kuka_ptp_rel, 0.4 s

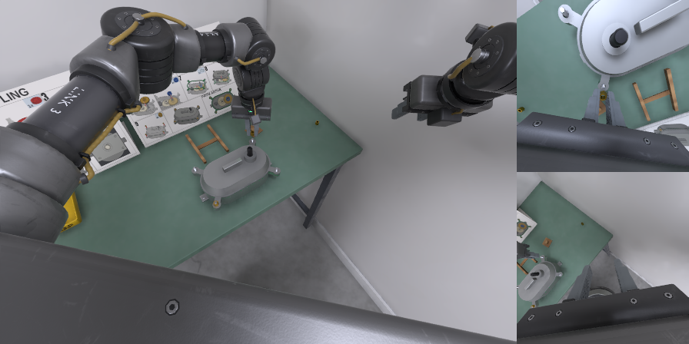R joints 126 35 -117 128 -65 -10 -5, 531 -221 337, 50 5 -86, 10 -100 0, 41. L joints 88 6 -109 57 -73 9 148, 626 130 110, 0 0 -100, -10 100 0, 12. Torso joints 846. Base. Head 11 57. Camera 119 13 678, 53 10 -84, 19 -98 0

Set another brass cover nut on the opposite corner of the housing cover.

R: PTP_REL {A1 -0.04, A2 0.01, A3 -0.01, A4 -0.10, A5 0.03, A6 0.01, A7 -0.10}
L: PTP_REL {A1 -1.80, A2 -0.63, A3 -0.70, A4 -2.18, A5 1.37, A6 -0.37, A7 -1.19}
L: GRIP(0.0)
